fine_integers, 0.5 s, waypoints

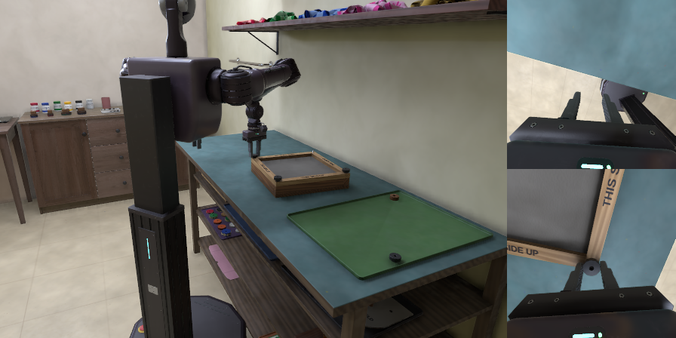R 516 -52 92, 0 0 -100, -90 44 0, 32. L 434 234 118, 0 0 -100, -44 -90 0, 40. Base. Camera -944 -839 608, 83 45 -34, 48 -88 0
51635,-5160,9229,16542,-26689,-44,3212,43400,23358,11824,-30609,7027,48,4031,0,0,0

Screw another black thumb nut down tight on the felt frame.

51621,-5254,9202,855,-31393,-26,2748,43406,23270,11844,-30607,7025,44,4031,1,4,-2
